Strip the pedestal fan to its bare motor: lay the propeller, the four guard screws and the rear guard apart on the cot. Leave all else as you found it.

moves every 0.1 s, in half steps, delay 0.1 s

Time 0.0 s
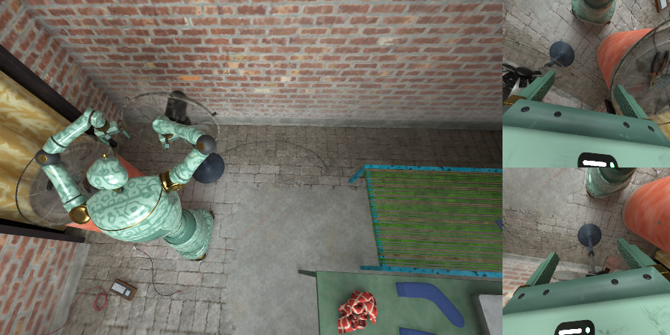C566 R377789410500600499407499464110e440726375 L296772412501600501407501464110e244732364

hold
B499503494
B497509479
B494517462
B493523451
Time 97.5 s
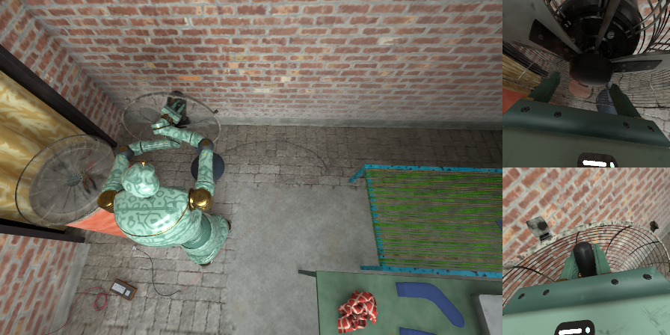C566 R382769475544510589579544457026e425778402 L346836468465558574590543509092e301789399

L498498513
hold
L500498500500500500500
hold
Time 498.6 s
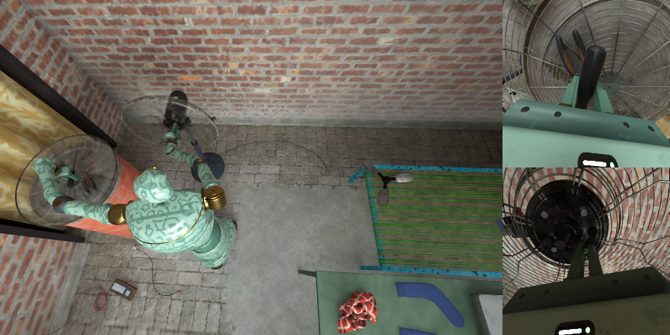C566 R352827477505497600479402498009e410811386 L201823371500600501401500483027e248772316

R500494493502500501500
hold
hold
R500496493
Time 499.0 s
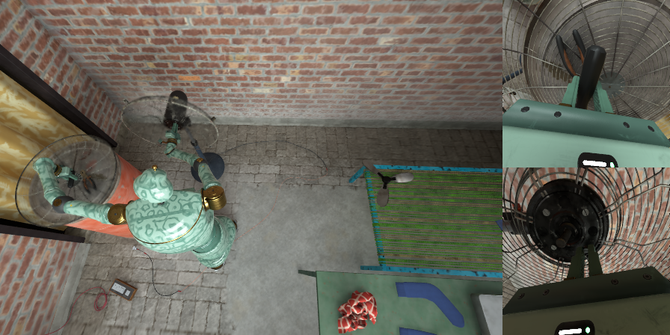C566 R352827477505498600479402499009e411811386 L201823371500600501401500483027e248772316

R501496488
R501496486
R501500488
hold
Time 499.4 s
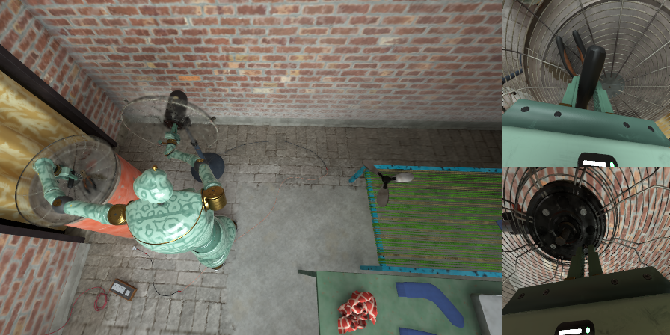C566 R352826475505496600479402498009e412812386 L201823371500600501401500483027e248772316

hold
R501500498
hold
hold
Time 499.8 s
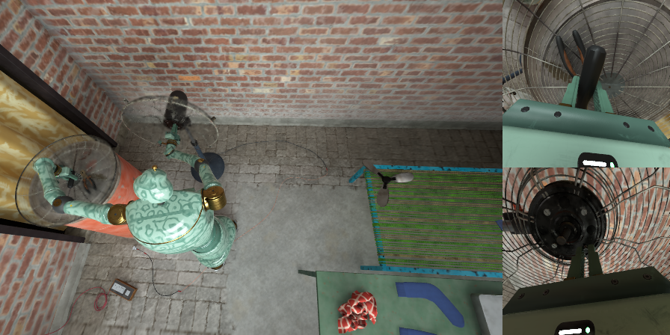C566 R352826475505497600479402498009e412812386 L201823371500600501401500483027e248772316

hold
R499498487
R498500472
R499500450
R500500438501500508500
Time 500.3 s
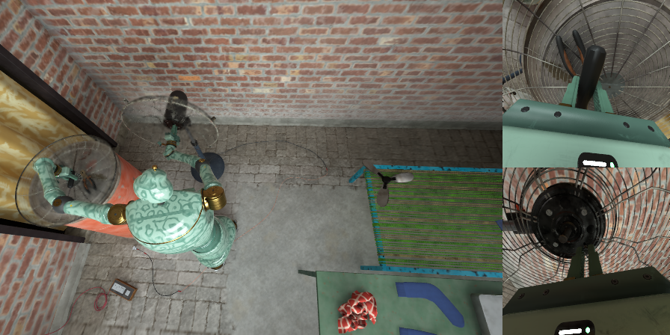C566 R352826471505497600479402498009e415815386 L201823371500600501401500483027e248772316

R499500457503500547500
R501498486504498587500
R500500497506496608500
R501500498506496611500
